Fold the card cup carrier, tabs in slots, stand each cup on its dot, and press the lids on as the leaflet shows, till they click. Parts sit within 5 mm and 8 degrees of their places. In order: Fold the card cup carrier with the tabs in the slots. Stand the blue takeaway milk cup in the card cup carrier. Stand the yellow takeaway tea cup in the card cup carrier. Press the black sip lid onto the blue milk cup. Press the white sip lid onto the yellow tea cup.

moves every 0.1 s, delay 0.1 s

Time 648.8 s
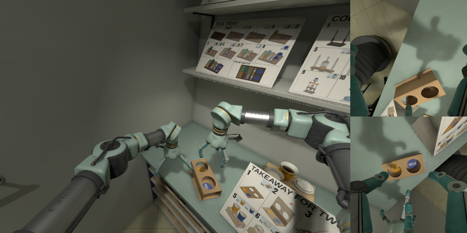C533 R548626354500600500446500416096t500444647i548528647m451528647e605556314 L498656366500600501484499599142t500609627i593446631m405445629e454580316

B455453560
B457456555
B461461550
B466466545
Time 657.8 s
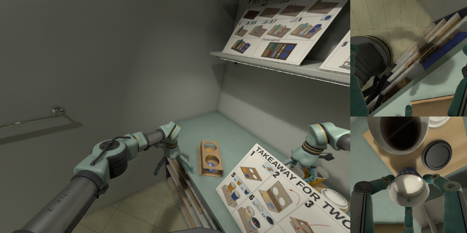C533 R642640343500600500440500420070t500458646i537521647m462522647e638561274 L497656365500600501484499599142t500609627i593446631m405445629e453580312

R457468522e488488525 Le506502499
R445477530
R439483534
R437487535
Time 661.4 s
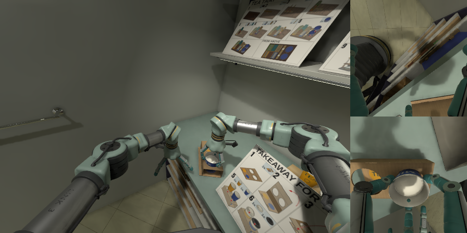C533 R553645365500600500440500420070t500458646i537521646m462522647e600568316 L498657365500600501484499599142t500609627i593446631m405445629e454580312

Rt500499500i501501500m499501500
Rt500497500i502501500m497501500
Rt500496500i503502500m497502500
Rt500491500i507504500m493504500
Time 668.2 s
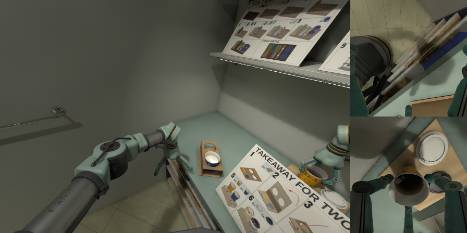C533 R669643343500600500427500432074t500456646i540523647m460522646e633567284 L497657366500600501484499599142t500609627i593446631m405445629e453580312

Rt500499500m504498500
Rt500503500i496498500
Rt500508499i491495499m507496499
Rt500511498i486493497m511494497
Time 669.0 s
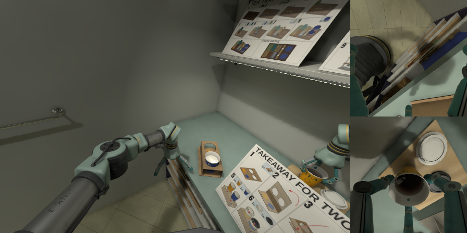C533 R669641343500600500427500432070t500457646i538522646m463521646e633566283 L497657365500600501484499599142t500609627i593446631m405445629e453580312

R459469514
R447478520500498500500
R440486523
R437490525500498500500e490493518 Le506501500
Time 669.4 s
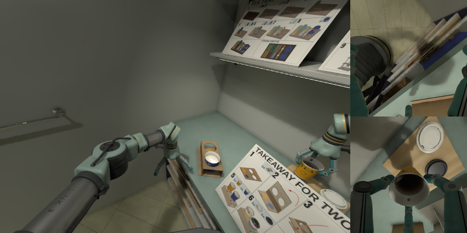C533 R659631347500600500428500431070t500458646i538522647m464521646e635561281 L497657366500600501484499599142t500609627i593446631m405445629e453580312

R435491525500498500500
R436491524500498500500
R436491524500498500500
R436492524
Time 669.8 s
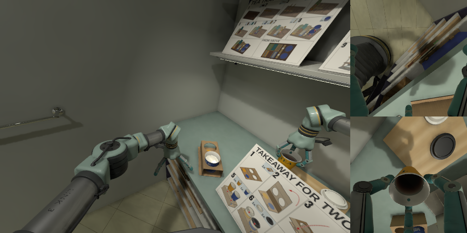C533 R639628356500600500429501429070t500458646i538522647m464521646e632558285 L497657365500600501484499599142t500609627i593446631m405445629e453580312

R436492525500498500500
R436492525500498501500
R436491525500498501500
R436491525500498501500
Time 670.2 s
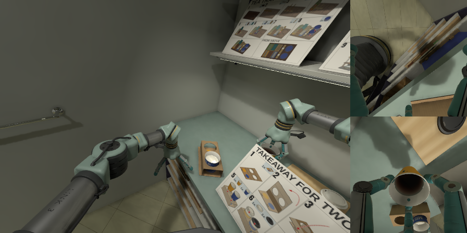C533 R618627365500600500431500428070t500458646i538522647m464521646e626557294 L497657365500600501484499599142t500609627i593446631m405445629e453580312

R436492525500498500500
R436492525500497500500
R436493525500496500500
R437494525501495500500
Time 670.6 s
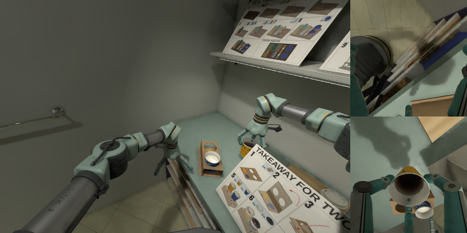C533 R598625373500600500433500426070t500458646i538522647m464521646e616556305 L497657365500600501484499599142t500609627i593446631m405445629e454580312

R438496523501495500500
R442498522501495500500
R445500520500496500500
R449501519500497500500
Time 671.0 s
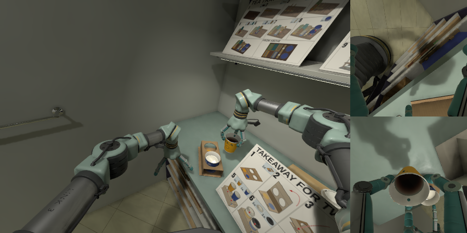C533 R578624382500600500437500423070t500458646i538522647m464521646e603556315 L498657365500600501484499599142t500609627i593446631m405445629e454580312

R451501518500497500500
R452501518i487494498
R460501514501498500500
R474500508
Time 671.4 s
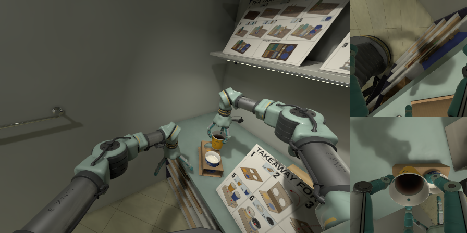C533 R562625388500600500439500420070t500458646i538522647m464521646e588557322 L498657365500600501484499599142t500609627i593446631m405445629e454580312

hold
hold
hold
hold
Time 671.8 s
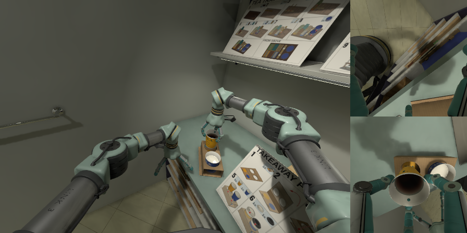C533 R556625391500600500440500420070t500458646i538522647m464521646e582558325 L498657365500600501484499599142t500609627i593446631m405445629e454580311

hold
hold
R499508497
R499518496
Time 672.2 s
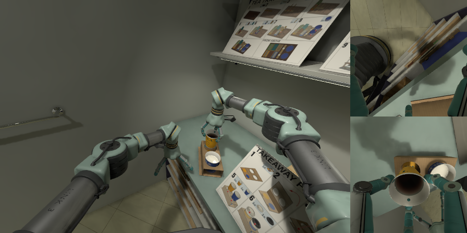C533 R556625391500600500440500420070t500458646i538522647m464521646e581558325 L498657365500600501484499599142t500609627i593446631m405445629e454580312

R500529496499500499500
R500532497
R499532497
R499528497
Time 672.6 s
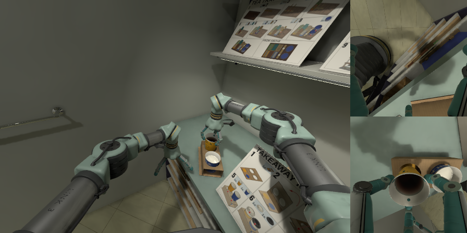C533 R556632391500600500440500420070t500458646i538522647m464521646e580563325 L498657365500600501484499599142t500609627i593446631m405445629e454580312

R499522497501500500500
R500517497
R500510498
hold
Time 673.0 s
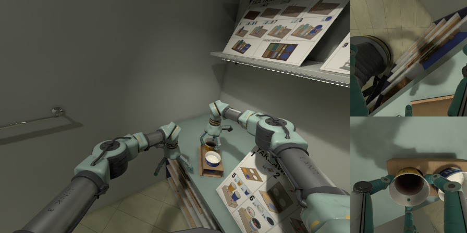C533 R556642391500600500440500420070t500458646i538522647m464521646e579568325 L498657365500600501484499599142t500609627i593446631m405445629e454580311

hold
hold
R499498497t500506499i490495498m508496499
Rt500502500i497498500m503498500
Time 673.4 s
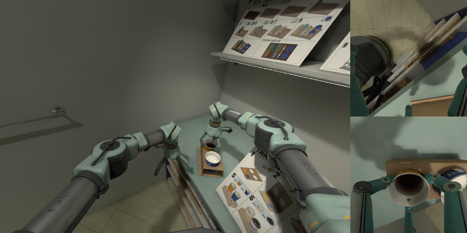C533 R556644391500600500440500420070t500458646i538522647m464521646e579569325 L498657365500600501484499599142t500609627i593446631m405445629e454580312

Rt500499500i501500500m499500500
Rt500498500i502501500m498501500
Rt500497500i503502500m497502500
Rt500496500i503502500m497502500
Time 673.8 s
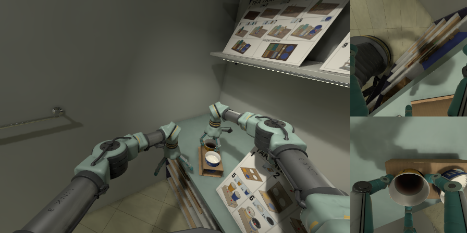C533 R556644391500600500440500420073t500456646i540523647m462522646e579569325 L498657365500600501484499599142t500609627i593446631m405445629e454580312

Rt500492500i506504500m493504500
Ri504503500
Rt500496500
Ri501500500
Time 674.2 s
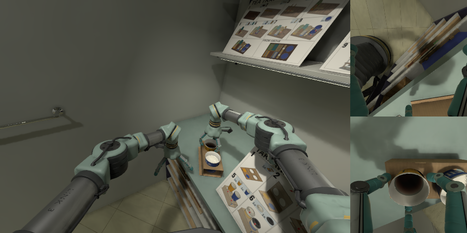C533 R556644391500600500440500420087t500448646i545526647m456525647e579569325 L498657365500600501484499599142t500609627i593446631m405445629e454580312

R499495498m499501500
R499481498
R500464497
R505451495
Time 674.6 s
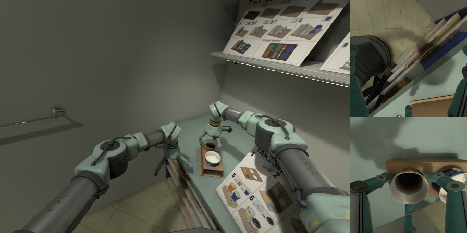C533 R556642391500600500440500420089t500447646i545526647m454526646e579569325 L498657365500600501484499599142t500609627i593446631m405445629e454580312

R514450490
R531463483
R547479474
R558494467
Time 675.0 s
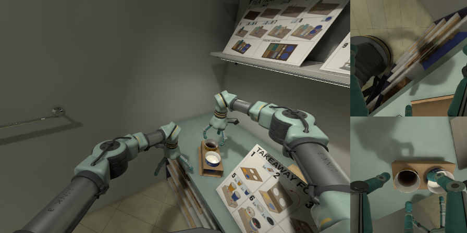C533 R562628388501600500440501420089t500447646i545526647m454526646e587559323 L498657365500600501484499599142t500609627i593446631m405445629e454580312

R560501462
R559505459
R557507456
R556508455
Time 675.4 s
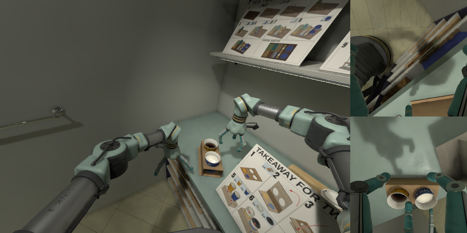C533 R581628376500600500440501420089t500447646i545526647m454526646e606558313 L498657365500600501484499599142t500609627i593446631m405445629e454580312

R556509454
R556509454
R556509454
R556509454
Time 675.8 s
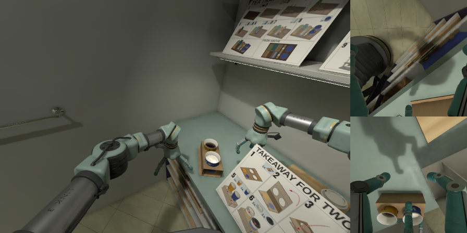C533 R600632362501600500440501420089t500447646i545526647m454526646e623559298 L498657365500600501484499599142t500609627i593446631m405445629e454580312

R556509454
R556509455
R556509455
R556510455
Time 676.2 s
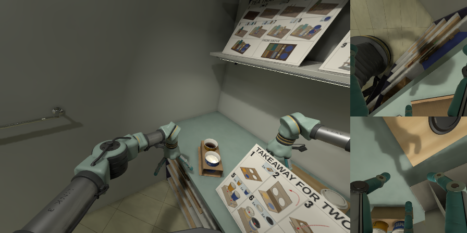C533 R616635349500600500440500420089t500447646i545526647m454526646e634560282 L497657365500600501484499599142t500609627i593446631m405445629e454580312

R556510454
R556509454
R556509454
R556509454
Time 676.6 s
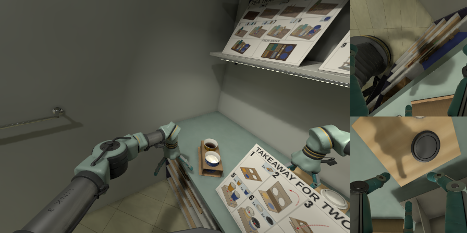C533 R635638335500600500440500420089t500447646i545526647m454526646e641561266 L497657366500600501484499599142t500609627i593446631m405445629e454580312

R553508457
R538505468
hold
hold
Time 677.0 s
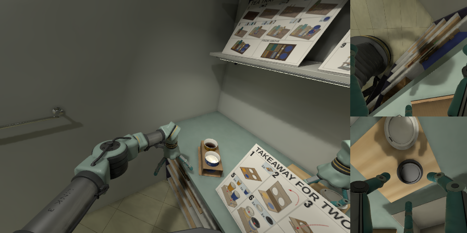C533 R653642321500600500440500420089t500447646i546526647m454526646e644561254 L497657366500600501484499599142t500609627i593446631m405445629e453580312

R500499498
hold
hold
R500510499t500501500i499499500m502499500
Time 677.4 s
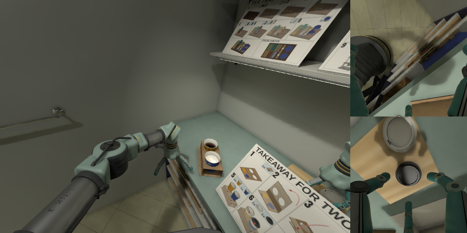C533 R654642320500600500440500420089t500447646i545526647m454526646e645561253 L497657366500600501484499599142t500609627i593446631m405445629e454580312

R500522499t500505500i494497500m506496500
R500530500t500503500i497499500m503498500
R499530500t500503500i497499500m503498500
R499528500t500501500i500500499m500501500
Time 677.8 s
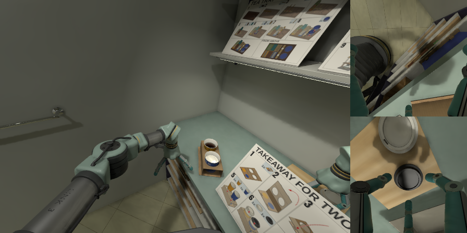C533 R654649320500600500440500420081t500451646i542524647m458524647e644562255 L497657366500600501484499599142t500609627i593446631m405445629e454580312

R499526499m500501500
R499518499m499500500
hold
hold
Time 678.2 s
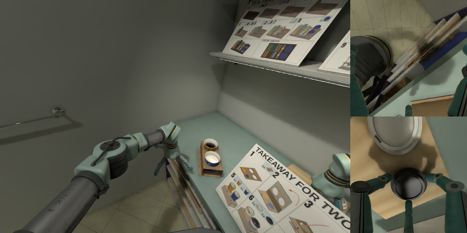C533 R654658320500600500440500420081t500452646i542524646m458524646e643563259 L497657366500600501484499599142t500609627i593446631m405445629e453580312

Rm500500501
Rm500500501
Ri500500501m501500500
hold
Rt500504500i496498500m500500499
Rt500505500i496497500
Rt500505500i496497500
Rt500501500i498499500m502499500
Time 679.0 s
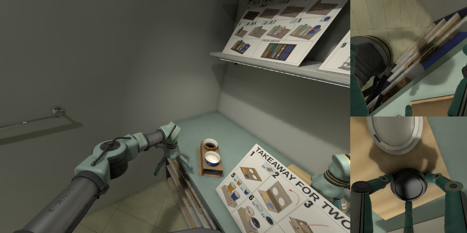C533 R654658320500600500440500420078t500455647i540523647m458525646e643564259 L497657366500600501484499599142t500609627i593446631m405445629e454580312

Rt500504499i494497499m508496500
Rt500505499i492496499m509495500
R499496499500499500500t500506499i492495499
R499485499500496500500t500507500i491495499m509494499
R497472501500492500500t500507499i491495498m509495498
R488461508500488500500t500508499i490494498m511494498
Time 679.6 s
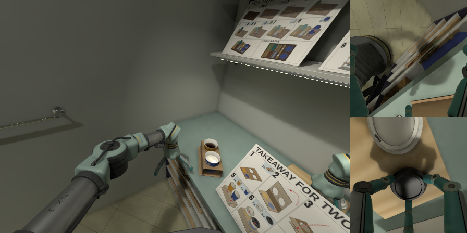C533 R654657320500600500441500419070t500458646i537521646m462522646e643563259 L497657366500600501484499599142t500609627i593446631m405445629e454580312

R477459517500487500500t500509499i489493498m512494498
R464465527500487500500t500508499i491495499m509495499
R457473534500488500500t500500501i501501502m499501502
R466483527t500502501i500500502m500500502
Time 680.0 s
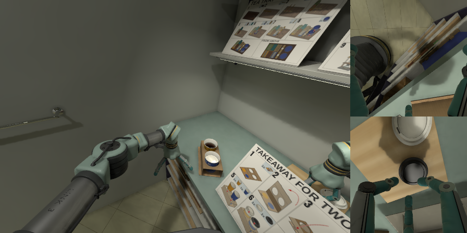C533 R648645325500600500453500412044t500469645i525514644m475515644e643562259 L497657366500600501484499599142t500609627i593446631m405445629e453580312

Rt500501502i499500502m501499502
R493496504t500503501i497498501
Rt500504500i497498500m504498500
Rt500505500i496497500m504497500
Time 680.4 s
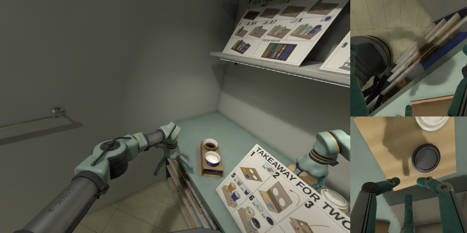C533 R641641332500600500459500409043t500470647i525515646m475515647e642562263 L497657366500600500484500599142t500609627i593446631m405445629e454580312

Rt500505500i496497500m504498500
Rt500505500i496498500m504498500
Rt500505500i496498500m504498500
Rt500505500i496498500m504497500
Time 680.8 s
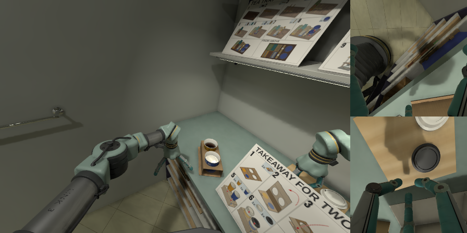C533 R640641332500600500459500409031t500476647i520511647m480512647e642562264 L497657366500600501484499599142t500609627i593446631m405445629e454580312

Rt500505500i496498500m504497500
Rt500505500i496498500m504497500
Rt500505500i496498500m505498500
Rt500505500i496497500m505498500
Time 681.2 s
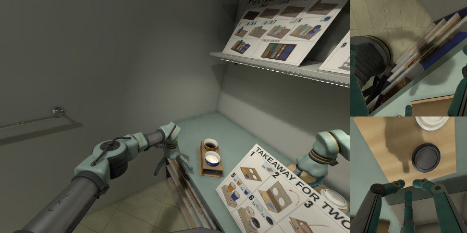C533 R640641332500600500459500409020t500483647i516509647m484509647e642562264 L497657366500600501484499599142t500609627i593446631m405445629e454580312

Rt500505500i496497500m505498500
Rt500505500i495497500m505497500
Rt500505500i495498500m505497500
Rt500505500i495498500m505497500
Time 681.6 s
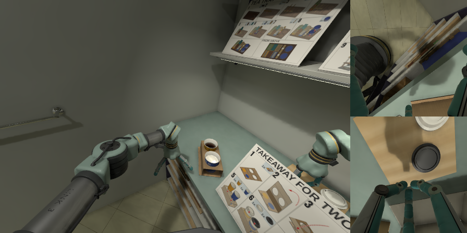C533 R640641332500600500459500409008t500489647i511506647m490506647e642562264 L497657366500600501484499599142t500609627i593446631m405445629e454580312

Rt500497500i502501500m497501500
R503499495500502500500t500486500i511506500m489506500
R507501492500504500500t500478500i518510500m482510500
R511503488500505500500t500474500i523513500m477513500
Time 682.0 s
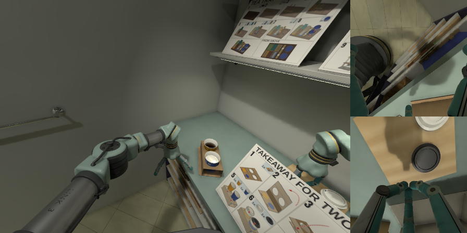C533 R640641332500600500459500409009t500487647i511506647m489506647e642562264 L497657366500600501484499599142t500609627i593446631m405445629e454580312

R513503487500506500500t500474500i524514500m476514500
R513503487500506500500t500478499i521512499m479512499
R513503487500507500500
R513504487500506500500
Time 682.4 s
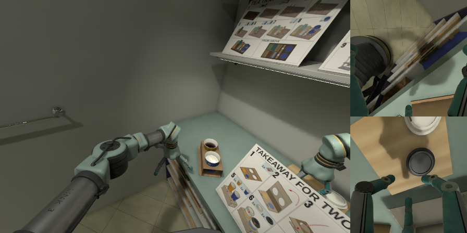C533 R644643328500600500453500412071t500455647i538522647m463521647e643562261 L497657366500600501484499599142t500609627i593446631m405445629e454580312

R513504487501506500500i502501500
R513503487501506500500
R513503487500507500500
R513503487500507500500
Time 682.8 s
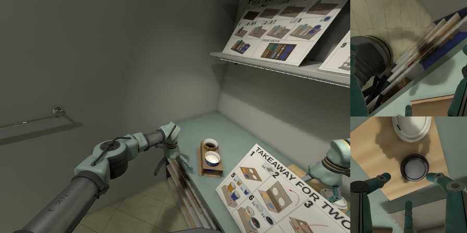C533 R648645325500600500448500415086t500449646i544525646m456525646e644562257 L497657366500600501484499599142t500609627i593446631m405445629e454580312

R512503488500506500500
R509502490
R505500494
R501499497500501500500
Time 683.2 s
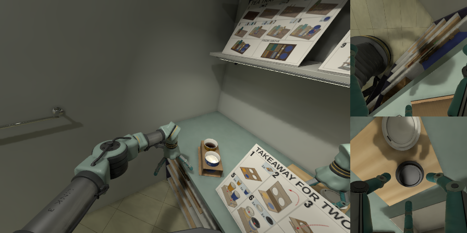C533 R653646321500600500441500419086t500449646i544525646m456525646e644561255 L497657366500600501484499599142t500609627i593446631m405445629e453580312

hold
hold
hold
R499508499t500503500i498499500m503499500
R499517499500500499500t500504500i496498500m505498500
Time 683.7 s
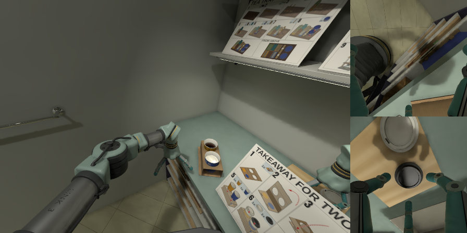C533 R654646321500600500440500420086t500449646i544525646m456525646e644561255 L497657366500600501484499599142t500609627i593446631m405445629e454580312

R500522499t500503500i498499500m502499500
R500521499t500503500i496498500m504497500
R499519499t500500501i501500500m499500500
R499516499i501500500
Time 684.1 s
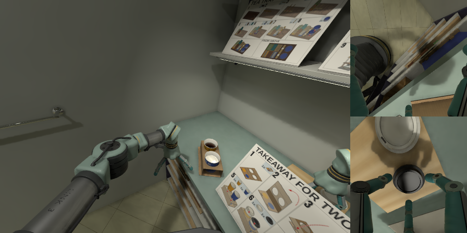C533 R654653321500600500440500420079t500452646i541524647m459524646e644563257 L497657366500600501484499599142t500609627i593446631m405445629e454580312

R499511498t500499500i501501500
hold
hold
hold
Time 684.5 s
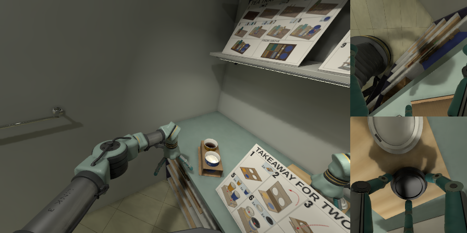C533 R654657321500600500440500420079t500452647i541524646m459524646e643564259 L497657366500600501484499599142t500609627i593446631m405445629e453580312

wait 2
R499499500
R499500500
hold
R499500499
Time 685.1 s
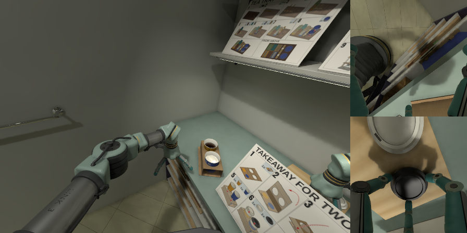C533 R654658321500600500440500420080t500452646i542524646m458524646e643564260 L497657366500600501484499599142t500609627i593446631m405445629e454580312

R499501498
Ri500499500
R499501499
R499498499
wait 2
